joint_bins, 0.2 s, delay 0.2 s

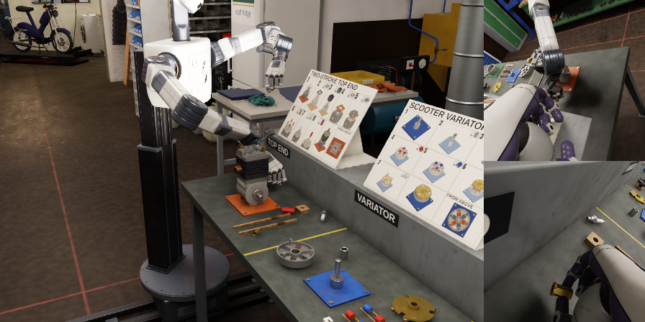R joints 74 38 -112 106 26 -67 120, 542 -148 36, 7 16 -98, 92 -39 0, 3, tips 18 33 106, 18 58 108, 7 44 67, -10 41 60, -22 40 54. L joints 119 63 -112 125 123 -55 -34, 396 153 322, -1 0 -100, -7 100 0, 15, tips 17 -26 106, 17 -68 107, 7 -43 74, -10 -40 66, -22 -40 59. Torso joints 803. Base. Camera 1137 -1717 787, -40 84 -36, 91 43 -1

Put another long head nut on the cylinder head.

151 124 122 137 150 112 91 0 128 128 128 128 128 128 128 128 128 128 128 128 128 128 128 128 128 128 128 127 129 128 39 128 128 128 128 128 128 128 128 128 128 128 128 128 128 128 129 128 128 128
